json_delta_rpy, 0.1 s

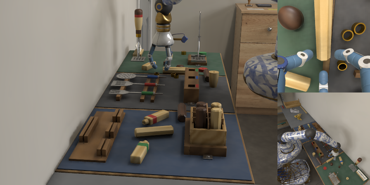R 525 -333 35, -1 1 -100, 46 89 0, 45, tips 0 -31 147, 26 15 147, -27 15 147. Base. Camera 411 1467 512, 11 -94 -32, -99 -12 0

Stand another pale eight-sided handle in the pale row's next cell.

{"arm": {"position": {"x": 0.2, "y": 0.2, "z": -4.5}, "grip": 0.25, "thumb": {"thumb_x": 0.0, "thumb_y": 1.5, "thumb_z": 0.0}, "index": {"index_x": -1.0, "index_y": -0.5, "index_z": 0.0}, "middle": {"middle_x": 1.2, "middle_y": -0.6, "middle_z": 0.0}}}
